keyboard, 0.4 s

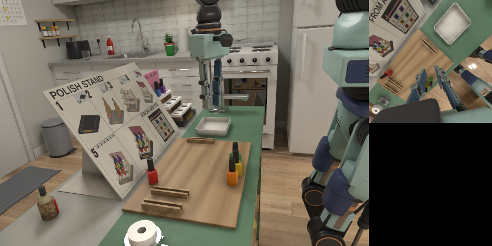R 61 208 716, -1 100 0, 76 0 64, 29. Base. Camera 376, -3 35 93, 100 8 0

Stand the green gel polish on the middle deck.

> d33 f32 s69 e6
